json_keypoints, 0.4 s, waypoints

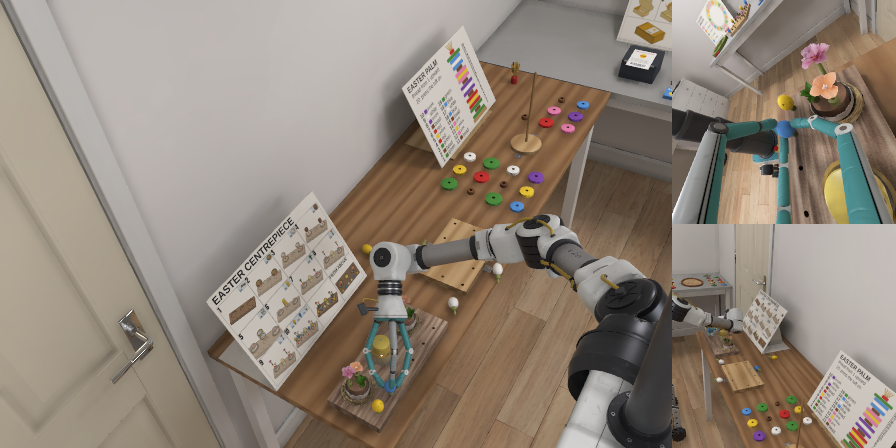R 464 -145 65, -39 71 -58, 46 -40 -79, 23, tips 0 -18 198, 15 9 199, -16 9 199. Base. Camera 21 509 1388, 45 -55 -70, -83 -55 -10
{"arm": {"points": [511.3, -230.7, 134.8, 454.5, -136.7, 81.9, 474.2, -153.9, 47.7], "thumb": [0.0, -17.9, 198.5], "index": [15.3, 8.8, 199.0], "middle": [-15.8, 8.9, 198.7]}, "base": [0.0, 0.0, 0.000]}

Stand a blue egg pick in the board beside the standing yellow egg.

{"arm": {"points": [511.1, -230.9, 128.4, 457.8, -139.9, 69.5, 470.7, -151.2, 47.1], "thumb": [0.0, -10.8, 196.5], "index": [5.6, 3.3, 195.3], "middle": [-5.8, 4.2, 195.7]}}
